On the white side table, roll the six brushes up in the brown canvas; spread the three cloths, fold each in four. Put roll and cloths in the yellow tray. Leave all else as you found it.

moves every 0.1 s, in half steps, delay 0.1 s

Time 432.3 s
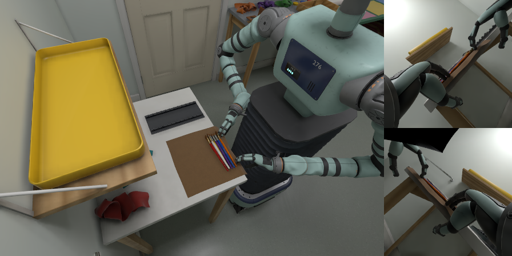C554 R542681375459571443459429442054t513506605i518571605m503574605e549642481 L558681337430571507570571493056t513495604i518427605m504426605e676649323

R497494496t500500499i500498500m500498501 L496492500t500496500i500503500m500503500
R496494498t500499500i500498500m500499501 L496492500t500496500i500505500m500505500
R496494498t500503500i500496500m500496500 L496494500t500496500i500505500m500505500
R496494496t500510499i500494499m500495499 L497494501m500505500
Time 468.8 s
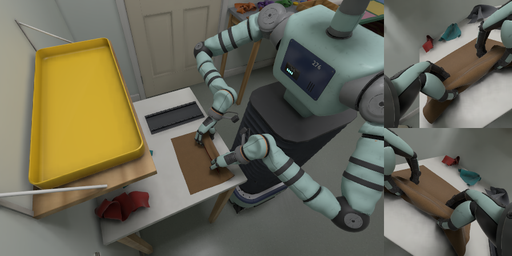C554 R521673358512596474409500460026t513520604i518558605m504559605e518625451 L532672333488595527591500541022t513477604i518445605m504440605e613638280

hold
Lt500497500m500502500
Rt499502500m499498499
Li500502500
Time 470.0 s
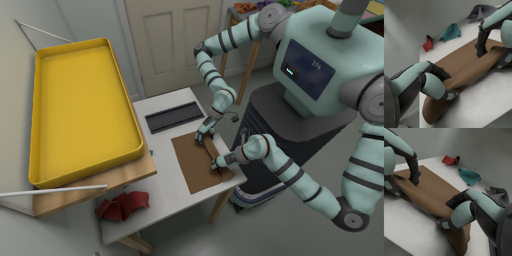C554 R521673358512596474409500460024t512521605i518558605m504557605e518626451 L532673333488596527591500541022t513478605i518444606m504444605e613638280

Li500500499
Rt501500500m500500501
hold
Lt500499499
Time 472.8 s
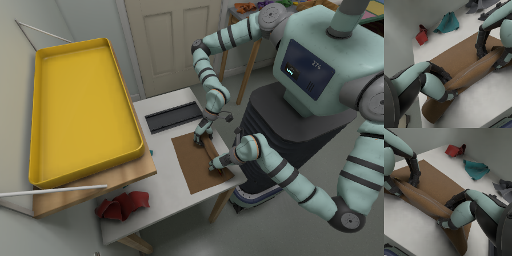C554 R520672357530594482411521461023t513521605i518557605m504557605e515621448 L531672333506594535589479540022t512477604i518443605m504443605e606635279

R495492497511500474500 L495494497512500477500
R496494498510500476500m500501500 L495494497511500479500
R496494498511500479500t500499500 L496494498508500479500
R495494497511500479500 L496494498508500479500
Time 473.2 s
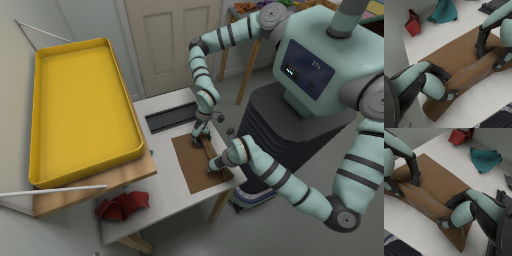C554 R519671357548587489417541463023t513522605i518558605m504557605e512617445 L530671333522588542584461538022t512477604i518443605m504443605e601631278

R493494496508500479500 L495494497510500480500t501498500i500501500
R493494496508500479500 L493496496510500480500t501494499i500503500m500502500
R492496498510500480500 L490496497507500481500
R492498498509500482500 L490496497506500483500i500503499
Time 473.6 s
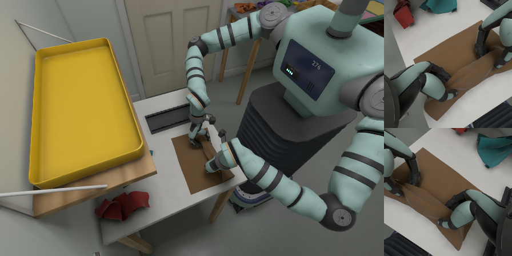C554 R518670356562578495425557467025t513521605i518558605m504558605e511614441 L529670332536580548576445534020t513476604i518444605m504443605e595627279

R492496498505500485500 L495496497506500487500m500502500
R496496498504500488500 L496496498504500491500t500500501m500501500
Lt500502501i500499501
hold
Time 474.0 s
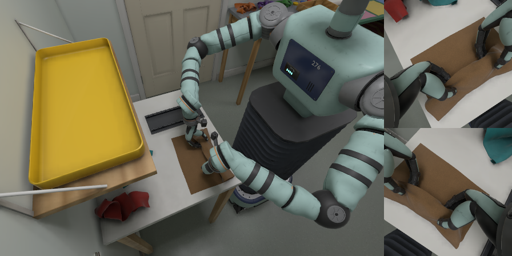C554 R517670356571570499433568470025t513521605i518558605m504558605e511613438 L528670331544573552570436531013t513472603i518447604m504445605e591625280

hold
L502496501500500500500
hold
R500498500t500497500i500503500m500503500 L500498500
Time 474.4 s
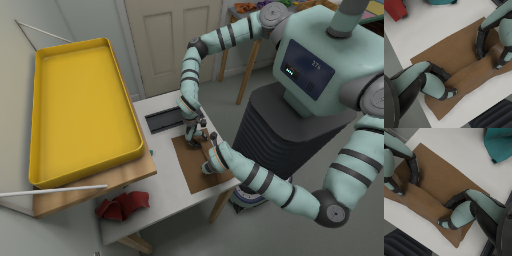C554 R517670356571570499433568470025t513521605i518558605m504558605e511613438 L528670332544573552570436531016t513474604i518446605m504445605e591625280

R498496499501500503500 L498498499499500502500t500503500i500498500m500499500
R496496498499500506500t500498500m500502500 L496496498498500504500t499506500i500495500m500496500
R492496498496500509500 L493494496497500505500t499508500i500494500m500494500
R490494497494500513500 L491494496496500507500
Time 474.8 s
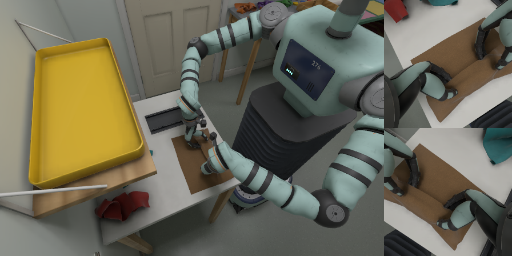C554 R516670356570572499431566470030t513518605i518561605m504560605e511613437 L527670331544574552571436531019t513476604i518444605m504444605e591625280

R491494496496498513500 L490494497496500509500
R489494495496498513500t500497500i500502500m500503500 L489494495495500511500t500503500i500497500m500497500
R488492496495498515500i500503500 L489492495495502511500t501504500i500496500m500497500
R487490498495498515500 L489490495492504512500
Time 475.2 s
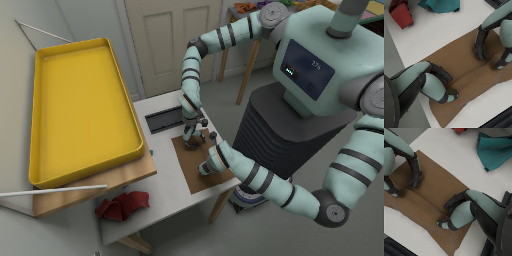C554 R513669354563578497426558467031t513518605i518561605m504561605e511613438 L524669330539578549575442533030t512482604i518440605m504439605e591625280

R487488498496496516500 L489488495489504513500
R487486500497494519500 L488488492488506514500
R484486501498492521500 L487486491486508515500
R482486500500490522500 L488484492484510514500
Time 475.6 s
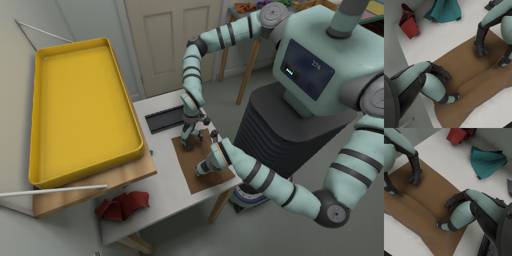C554 R509668354552585496420547463035t513516605i518564605m503563605e510612439 L521668328532585542581452534036t513485604i518436605m504437605e591625280

R481486502501490521500 L489486490484510514500
R481488502501490521500 L487486489483510516500
R483490503498490521500 L487488491483510516500
R483492503498490521500 L487492491486508515500
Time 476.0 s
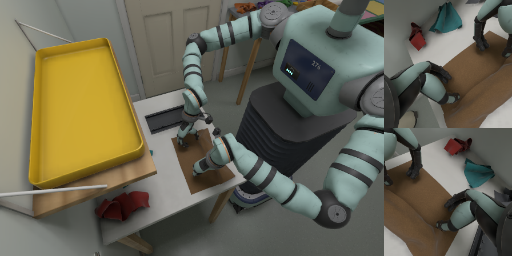C554 R504666354538593500417534457036t513515605i518564605m503563605e509610439 L517665325525593528588466533036t513485604i518436605m504437605e590624279

R481496502498492521500 L487496491486508515500
R479498501498492521500 L487500489483508516500
R479502501499492524500 L486502488483508516500
R481504502499492524500 L486504488485508517500
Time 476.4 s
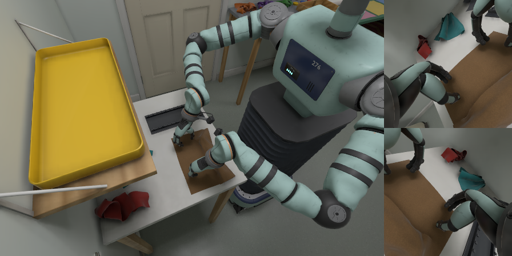C554 R499665354522598501415519450036t513515605i518564605m503563605e510610440 L514665322515598516593481530036t513485604i518436605m504437605e590624280

R481504502498492521500 L486504488485508517500
R481504502499494520500 L487502489486508515500
R486502502498496517500 L491502491489506513500
R490502502498496513500 L494502495492504507500
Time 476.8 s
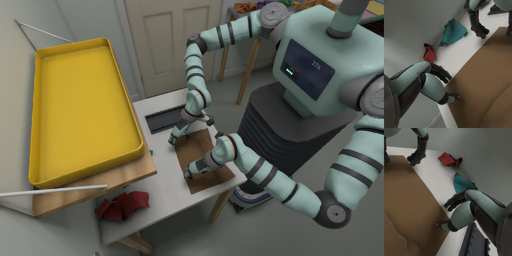C554 R494667354505600501416505446036t513515605i518564605m503563605e510612441 L510667319504600504597495525036t513485604i518436605m504437605e592625280

R496500503 L499500497496502504500
hold
hold
R502498501 L502498501
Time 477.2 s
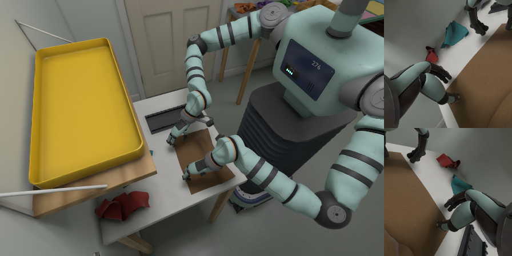C554 R492667354500600500417500444036t513515605i518564605m503563605e510612442 L509667318500600500597500524036t513485604i518436605m504437605e593626280

R502502501 L500502500
R504506502 L500506500
R505508503 L500510500
R505510503 L500512500
